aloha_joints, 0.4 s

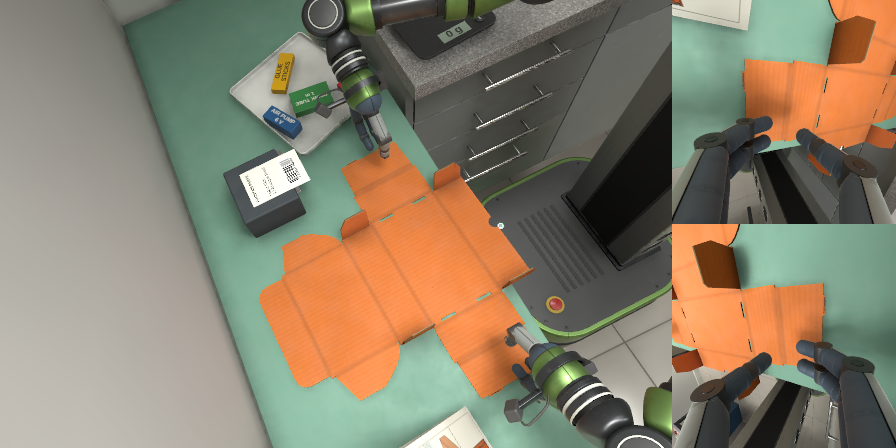R joints 20 8 79 64 -109 78, 482 -210 868, -2 44 -90, 3 -90 -44, 26, tips 0 -22 145, 12 22 147, -12 21 147. L joints 23 5 83 64 -109 79, 467 222 867, 1 -44 -90, 3 -90 44, 26, tips 0 22 145, 12 -21 147, -12 -22 147. Torso joints 713. Base. Camera 669 244 1656, -6 -40 -91, -90 42 -13
[0.404, 0.091, 1.450, 1.117, -1.895, 1.387, 0.21, 0.000, 0.022, 0.145, 0.012, -0.021, 0.147, -0.012, -0.022, 0.147, 0.356, 0.147, 1.383, 1.109, -1.907, 1.365, 0.21, 0.000, -0.022, 0.145, 0.012, 0.022, 0.147, -0.012, 0.021, 0.147, 0.713, 0.000, 0.000, 0.000]

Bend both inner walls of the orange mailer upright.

[0.440, 0.169, 1.230, 1.051, -1.852, 1.227, 0.21, 0.000, 0.022, 0.145, 0.012, -0.021, 0.147, -0.012, -0.022, 0.147, 0.391, 0.236, 1.138, 1.041, -1.861, 1.201, 0.21, 0.000, -0.022, 0.145, 0.012, 0.022, 0.147, -0.012, 0.022, 0.147, 0.713, 0.000, 0.000, 0.000]
